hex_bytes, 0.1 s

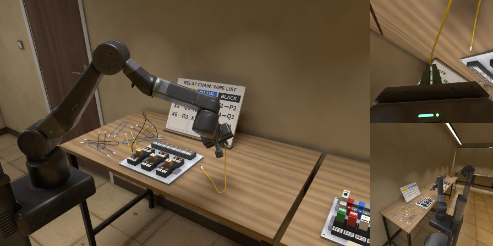R 132 528 1010, 37 67 65, -89 45 5, 5. Base. Camera 677, -2 39 92, 100 5 0

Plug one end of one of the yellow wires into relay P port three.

7AF7E97807D9819692FF2800800800
